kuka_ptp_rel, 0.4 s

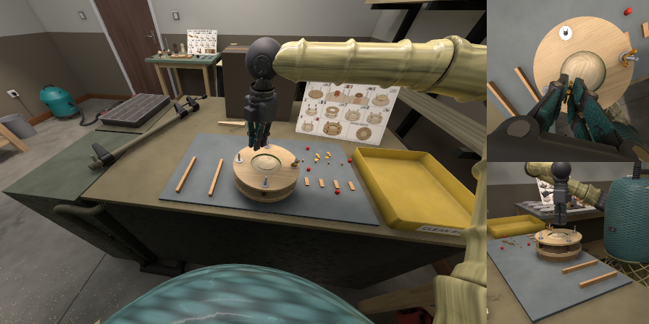R joints 117 31 86 116 -65 -89 -53, 566 21 199, 1 0 -100, -67 -74 -1, 11. Torso joints 464. Camera 132 11 517, 72 10 -69, 13 -99 0

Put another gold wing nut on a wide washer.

PTP_REL {A1 -2.48, A2 -5.64, A3 3.48, A4 -0.23, A5 -0.62, A6 -0.49, A7 -17.52}
GRIP(6.7)
